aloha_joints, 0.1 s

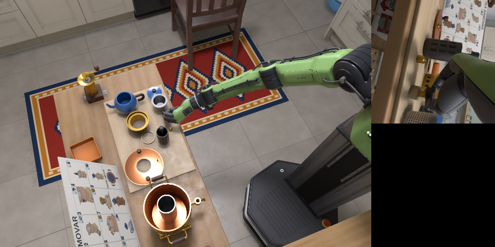R joints -2 39 43 23 -26, 432 -610 53, 48 -72 -49, 85 53 6, 1, tips 15 34 123, 16 57 124, 6 44 72, -10 40 63. Torso joints 839. Camera 703 -12 1249, -24 -38 -89, -83 55 -1
[-0.043, 0.689, 0.753, 0.393, -0.445, 0.01, 0.015, 0.034, 0.123, 0.016, 0.057, 0.124, 0.006, 0.044, 0.072, -0.010, 0.040, 0.063, 0.839]

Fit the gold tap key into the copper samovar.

[-0.061, 0.692, 0.770, 0.398, -0.443, 0.00, 0.016, 0.040, 0.122, 0.017, 0.052, 0.123, 0.006, 0.044, 0.069, -0.010, 0.040, 0.060, 0.839]
